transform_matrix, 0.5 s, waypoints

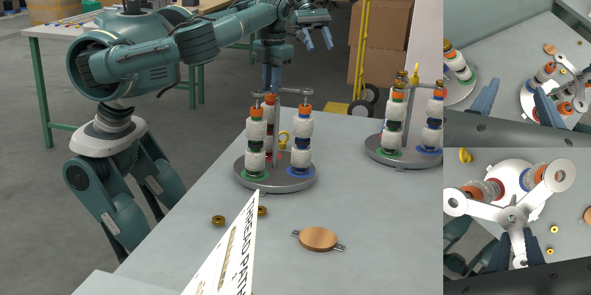R 435 9 283, 0 0 -100, 86 -51 0, 22. L 523 226 356, 47 -57 -67, -77 -64 0, 55. Base. Camera 773 -1268 698, -32 85 -41, 94 35 0
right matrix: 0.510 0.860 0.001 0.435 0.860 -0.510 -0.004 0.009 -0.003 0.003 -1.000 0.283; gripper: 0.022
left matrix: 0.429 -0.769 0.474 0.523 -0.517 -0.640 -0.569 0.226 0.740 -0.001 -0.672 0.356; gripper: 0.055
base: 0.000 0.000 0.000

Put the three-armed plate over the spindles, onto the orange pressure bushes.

right matrix: 0.512 0.859 0.005 0.434 0.859 -0.513 0.003 0.012 0.005 0.003 -1.000 0.280; gripper: 0.000
left matrix: 0.429 -0.769 0.474 0.523 -0.517 -0.640 -0.569 0.226 0.741 -0.001 -0.672 0.356
